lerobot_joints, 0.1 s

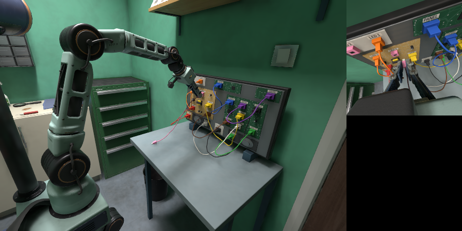R joints -6 12 -2 89 -13 35 20, 686 7 277, 70 -9 -71, -14 -99 -1, 12. Torso joints 147. Base. Camera -14 -516 488, 65 67 -37, 72 -69 2
{"j1.pos": -5.6, "j2.pos": 12.2, "j3.pos": -1.8, "j4.pos": 88.6, "j5.pos": -13.5, "j6.pos": 35.4, "j7.pos": 20.3, "grip.pos": 9, "t1.pos": 147.3, "forward.pos": 0.0, "left.pos": 0.0, "turn_left.pos": 0.0}

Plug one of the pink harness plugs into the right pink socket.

{"j1.pos": -7.5, "j2.pos": 13.1, "j3.pos": -2.0, "j4.pos": 87.4, "j5.pos": -15.4, "j6.pos": 35.8, "j7.pos": 23.0, "grip.pos": 0, "t1.pos": 147.3, "forward.pos": -0.1, "left.pos": 0.0, "turn_left.pos": 0.0}
